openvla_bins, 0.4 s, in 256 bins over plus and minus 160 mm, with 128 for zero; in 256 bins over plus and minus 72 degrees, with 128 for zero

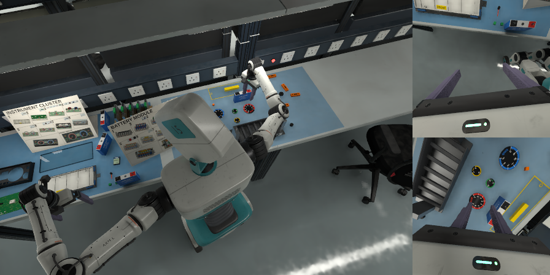R 271 -273 1406, 2 50 87, -62 -67 40, 54. L -583 321 965, 3 48 87, 86 -45 22, 128. Base. Camera 2004, -3 -48 -87

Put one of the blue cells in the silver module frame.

111 87 163 128 143 156 108 128 128 128 128 128 128 255 128 128 128
